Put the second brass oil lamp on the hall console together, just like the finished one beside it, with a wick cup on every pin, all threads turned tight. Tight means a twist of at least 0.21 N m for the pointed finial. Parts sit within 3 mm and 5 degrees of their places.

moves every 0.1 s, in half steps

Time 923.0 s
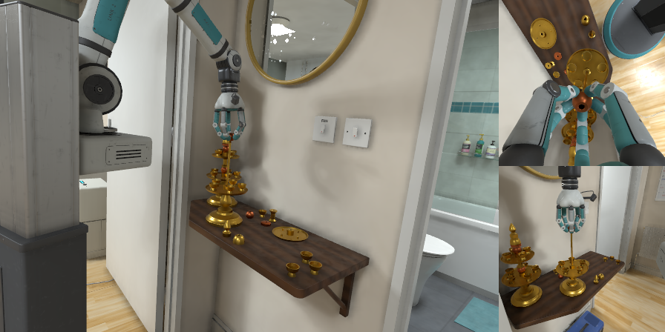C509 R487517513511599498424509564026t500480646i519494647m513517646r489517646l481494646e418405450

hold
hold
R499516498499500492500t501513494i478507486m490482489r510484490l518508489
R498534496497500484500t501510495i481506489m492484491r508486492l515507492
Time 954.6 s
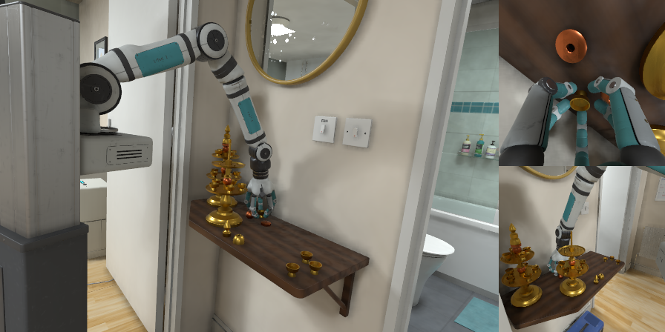C509 R522590532511598518438493578041t500473647i528491647m517524647r483524647l473491647e465447483

R499494498495500502500t500503499i494502498m496494498r504495498l505502498
R498496496495500504500t500507497i489503496m493491496r507491496l510503496
R497496499495500504500i491502496m495492496r506492496l509503496
R497496499493500503500t500506497i491503496m495493496r505492496l509503496
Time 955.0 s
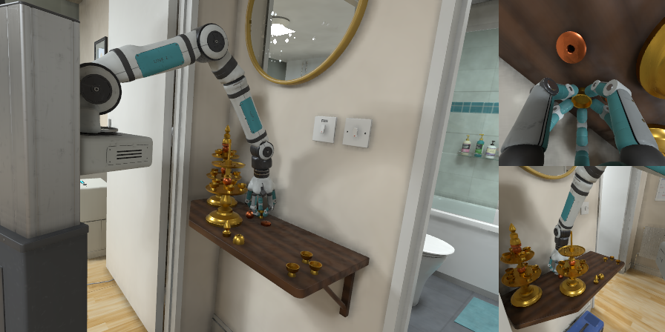C509 R521589532509599514439494579029t500477645i521493644m513518645r487519645l479493645e465448483

R498496501495500502500t500502499i497501498m498497498r502497498l504502498
R497496499496500502500i497501499
Rr502496499
R499498498t500503499m497497498
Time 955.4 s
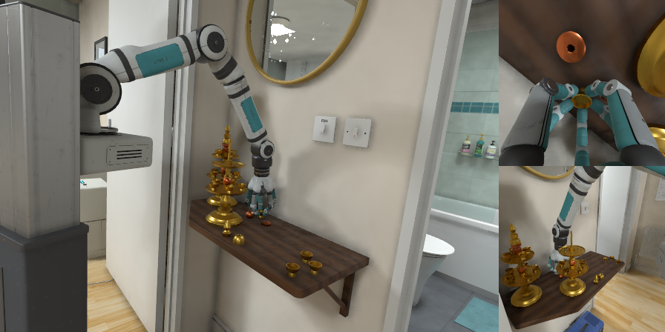C509 R521589532508599511439496579029t500477645i521493645m513518644r487518645l479493644e465448484

Ri496502498m497496498r502496498l504502498
Rl505502498
Rr502495498
Rt500504499i495502498
